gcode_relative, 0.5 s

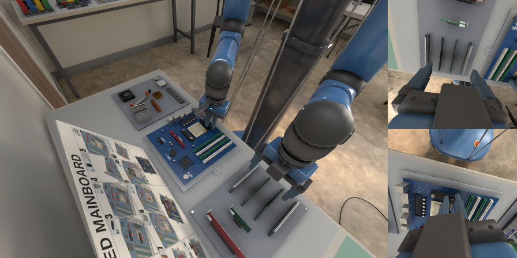R 342 -20 39, 0 0 -100, -41 91 0, 15. L 399 262 126, 0 0 -100, 0 -100 0, 94. Base. Camera 675 271 556, -40 -47 -78, -78 62 3

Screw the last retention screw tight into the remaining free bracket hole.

T1 G91 G1 X0.4 Y0.2 Z-0.4 A0.0 B0.0 C0.3 S2.8
